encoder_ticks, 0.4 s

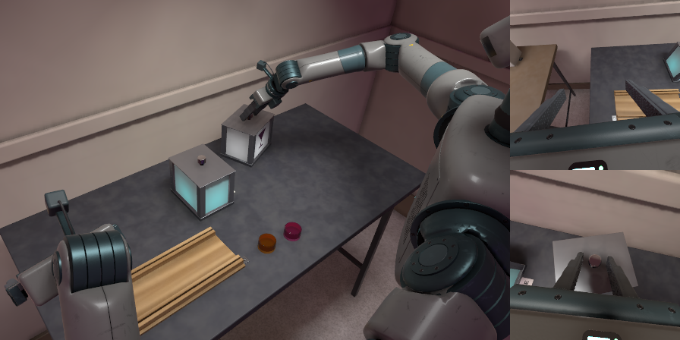R joints 79 65 -95 99 -130 58 67, 707 -497 163, 55 -17 -82, -31 -95 -1, 50. L joints 41 64 -23 121 -115 74 25, 646 374 345, 69 -24 -69, -29 -96 4, 128. Torso joints 790. Camera 204 622 908, 30 -72 -63, -90 -44 8
2948,2785,965,3174,569,2702,2811,50,2512,2774,1788,3424,734,2891,2334,128,790

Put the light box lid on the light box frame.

2968,2805,976,3213,583,2736,2808,80,2511,2774,1788,3425,734,2891,2335,128,790
